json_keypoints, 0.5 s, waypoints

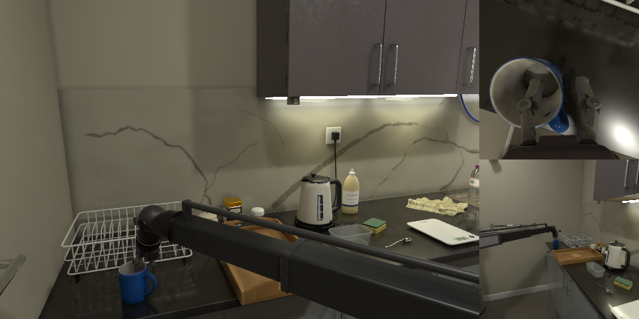R 964 671 89, 42 17 -89, 37 -93 -1, 38. Camera 55 645 582, 94 -29 -20, -29 -96 -1
{"arm": {"points": [913.4, 650.1, 195.4, 953.3, 697.7, 88.8, 974.7, 643.8, 88.4]}}

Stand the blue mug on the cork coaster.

{"arm": {"points": [913.8, 649.4, 189.4, 953.5, 697.6, 82.9, 974.9, 643.8, 82.3]}}
